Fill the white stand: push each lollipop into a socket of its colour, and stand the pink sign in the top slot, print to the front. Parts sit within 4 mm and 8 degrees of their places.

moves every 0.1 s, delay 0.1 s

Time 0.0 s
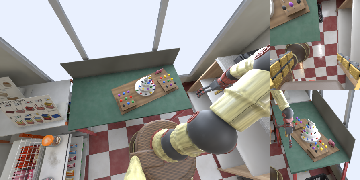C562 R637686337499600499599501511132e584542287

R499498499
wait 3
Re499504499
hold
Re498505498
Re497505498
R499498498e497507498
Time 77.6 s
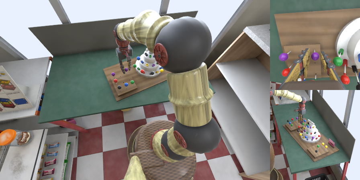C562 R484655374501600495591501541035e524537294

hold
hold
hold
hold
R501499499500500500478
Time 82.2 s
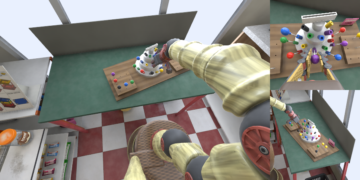C562 R535638373491587549593489536021e545527248

R500504502
R500503501
hold
hold
R501500500
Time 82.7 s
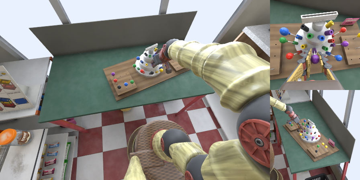C562 R535639374491587549593489536021e545527250

R501498499
R501497498
hold
hold
R501497498500500500512
hold
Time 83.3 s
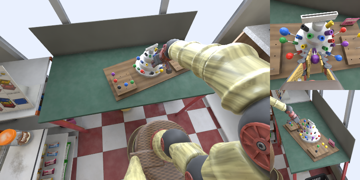C562 R535638373492587549593489536021e545527248

hold
hold
hold
hold
hold
hold
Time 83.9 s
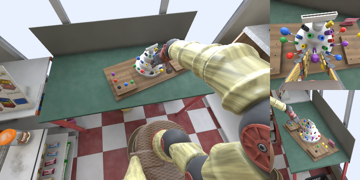C562 R535638373492587549593489536035e545527248

R502491495
R505476486
R500469480499500500500
R489472480497500500500
R475479484495500499500
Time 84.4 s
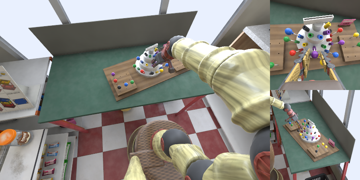C562 R535630368492587548593489536035e545527239

R461483486492500499500
R451488485490499499500
R447491486490499499500
R447495486490499499500
R447498487490499499500
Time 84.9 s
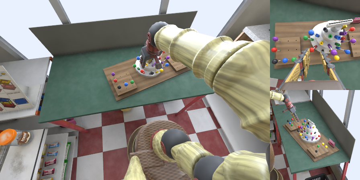C562 R514622361494593536592491538035e548525241

R446503487490499499500
R446507488490499499500
R448513489490499500500
R450518489490499500500
R455526490490499499500
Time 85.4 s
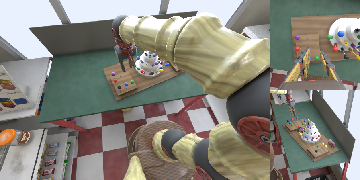C562 R485625355498598519591495540035e541525258

R461534491490500499500
R471541494491500500500
R482543496493499500500
R492541497495499500500
R498535497
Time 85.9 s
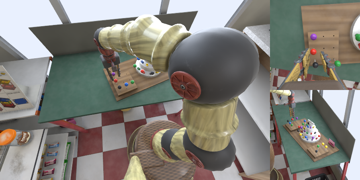C562 R467644351501600502591499541035e526529275

R501527498
R501519499
R500511499
R500504499
hold
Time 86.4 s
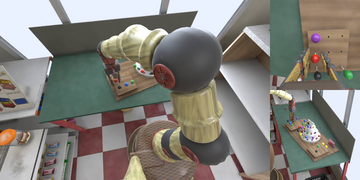C562 R466658351500600500591500542035e522533281

hold
R502498499500500501479
hold
R501499499
hold
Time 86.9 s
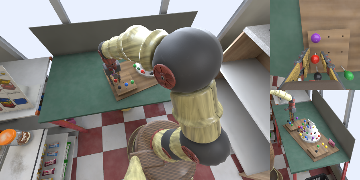C562 R466658351500600500591500542035e522533280

hold
hold
hold
hold
R500490500
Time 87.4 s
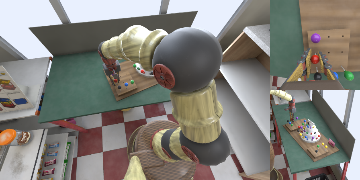C562 R466659350500600500591500542022e522533280

R500477500
R502463500500500501500
R507453500500500503500
R516450502501501505500
R526452503501501506500
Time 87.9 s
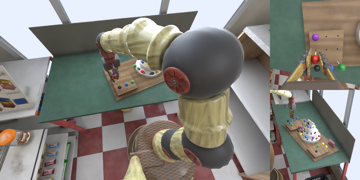C562 R467645351498600500591502542021e527529275

R532456505500500507500
R537461507500500507500
R542467509500500506500
R545472511501500506500
R547475513501500506500
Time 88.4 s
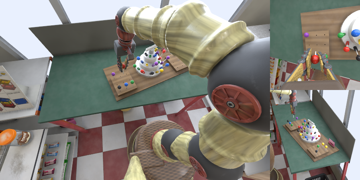C562 R484622355484599501590514541021e540525263

R548479515501500506500
R549484517501500506500
R550488519501500506500
R550491520501501506500
R550495521500501506500
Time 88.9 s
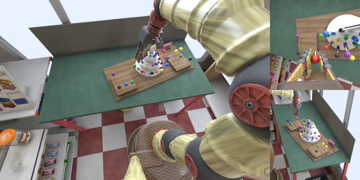C562 R510612363470595503587526542021e544524260

R549498523501500506500
R548502525501500506500
R547505526501500507500
R546509526501500507500
R544513527501501506500
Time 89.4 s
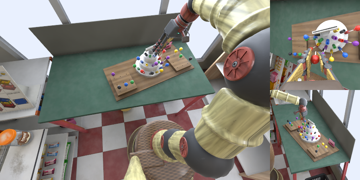C562 R536612376457590504583537542021e549526273

R541516528501501506500
R536520528501500506500
R529525526501500506500
R518526521501501504500
R506523513501501502500
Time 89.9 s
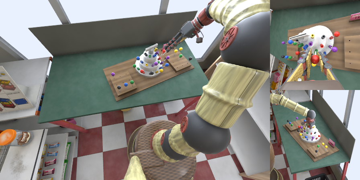C562 R557622391446584505578547542021e560534293

R498517506501501501500
R495510502
R496504500
hold
hold
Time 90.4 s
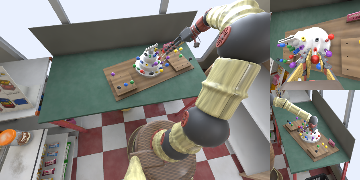C562 R558631396444583506577549541021e563537298

hold
hold
hold
R498498498
hold
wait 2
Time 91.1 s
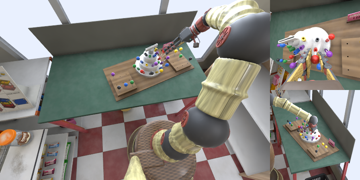C562 R558631395444583506577549541021e562537298

R497502500501500502500
R495506500501500503500
R493509499
R493509499
R493508499
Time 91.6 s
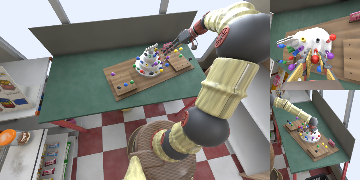C562 R555635396442581507575551542021e563538299

R494507499
R494506499
R494506499
R494505499
R495505499
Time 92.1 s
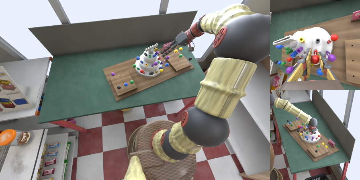C562 R553638396442581507576551542021e562539300

hold
R496503499
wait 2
R498500499
R500498499
R500497499
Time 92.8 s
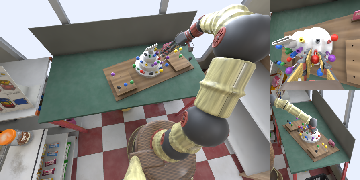C562 R553638396442581507576551542021e562539301

hold
hold
R500497498500500500512
hold
hold
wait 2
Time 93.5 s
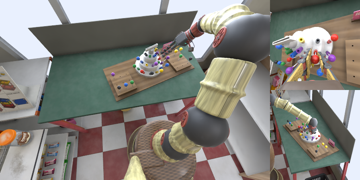C562 R553638396442581507576551541021e562539300

hold
hold
hold
R504491499
R513476498
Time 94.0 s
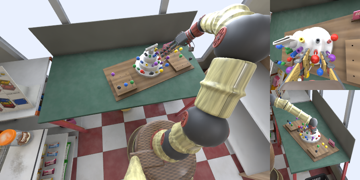C562 R553638396442581507576551541035e562539300

R523468499500500497500
R531469502499500491500
R536479508498499486500
R539493513497499483500
R539508515497499482500
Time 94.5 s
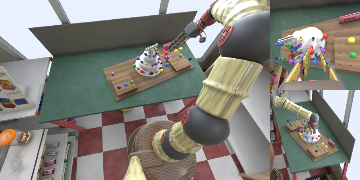C562 R567625398452587505581542541035e564537299

R536518516498499482500
R532525515498500481500
R528530514498500481500
R521535511498499482500
R514539508498499483500
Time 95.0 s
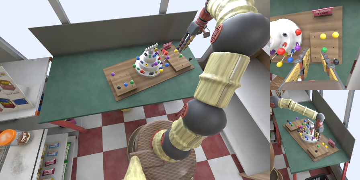C562 R586636406483598500590516541035e565543309

R508538504499500488500
R502534501500500494500
R500527499
R499520498
R499511498
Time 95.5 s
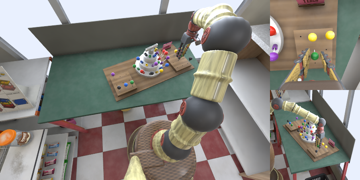C562 R591655408500600497591501541035e563548315

R499503499
hold
R499499499
hold
R499498499500500500479
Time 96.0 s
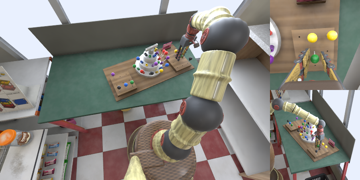C562 R591658408500600497591501541035e564549316

hold
hold
hold
hold
hold
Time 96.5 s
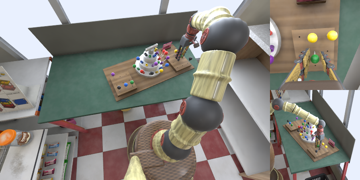C562 R591658408500600497591501541031e564549316

hold
hold
hold
hold
R500491499
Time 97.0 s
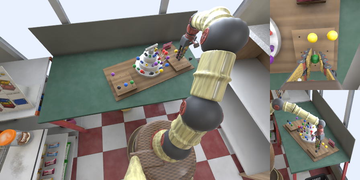C562 R591658408500600497591501541021e564549316

R500477499
R498463496502500502500
R494455492505500504500
R487455486507500507500
R477461479508500509500
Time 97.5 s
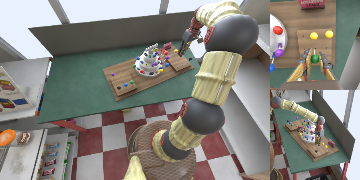C562 R590645406497600501591502541021e563543309

R469469474508500510500
R464476471508500510500
R462483470508500511500
R461489469508500511500
R461494469508500510500
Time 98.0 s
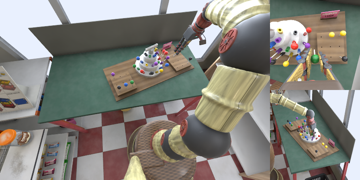C562 R574630394480596517590511542021e556531286

R462497471508500509500
R466501475507500508500
R471504481505500507500
R479505488503499505500
R487506494501499503500
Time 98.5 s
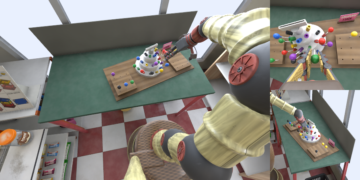C562 R555629381466589531588519544021e550527267

R493504497
hold
hold
hold
hold
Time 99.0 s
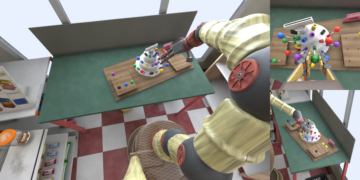C562 R551631379463588531587520544021e549527265

hold
hold
R501499500
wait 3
R499501499
R498504501
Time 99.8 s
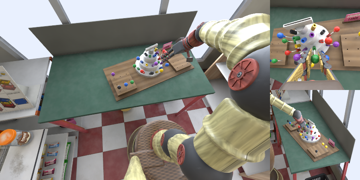C562 R551632379464588531587520544021e549527266

R496508502
R495509503
R495508503
R496507502
R496507502
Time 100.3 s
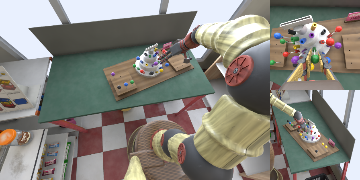C562 R549636381464588531587520544021e549528269

R496506502
R497505501
R497505501
hold
R498503500501500500490
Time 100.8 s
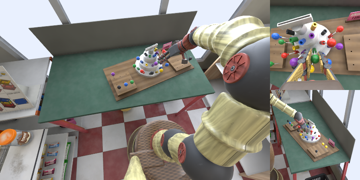C562 R548638382464588531587520544021e550529271

hold
hold
hold
hold
R499500499
R501498499
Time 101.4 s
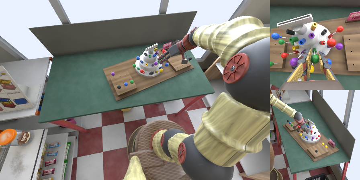C562 R548638382464588532587520545021e550529271

R501497498
hold
hold
R501497498500500500513
hold
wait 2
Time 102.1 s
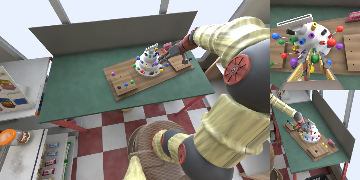C562 R548638381464588532587520544021e550529269

hold
hold
R500499500
hold
R504491496
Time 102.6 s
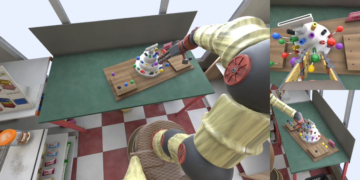C562 R548638381464588532587520544034e550529269

R511477490
R519470491499500500500
R525475498498500498500
R533483508496500496500
R542486516494500494500
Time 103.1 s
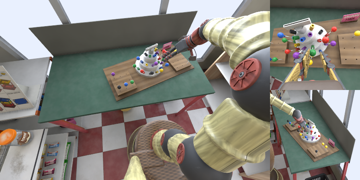C562 R555628379465588531587520544034e550527266

R548489519493500492500
R550493520493500491500
R549497520493500491500
R549502521493501491500
R548508521493501491500
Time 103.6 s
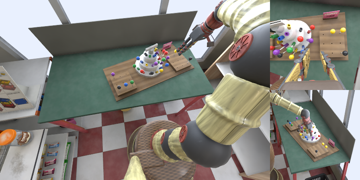C562 R580623389477595519589513543034e558530282

R546515521493500491500
R542524519494500491500
R535535515494500490500
R524541511494500491500
R513542507495500492500
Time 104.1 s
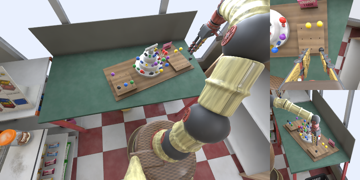C562 R604635399492600506591505541034e567539302

R506540503497500494500
R501535500
R499527498
R499518499
R499511499
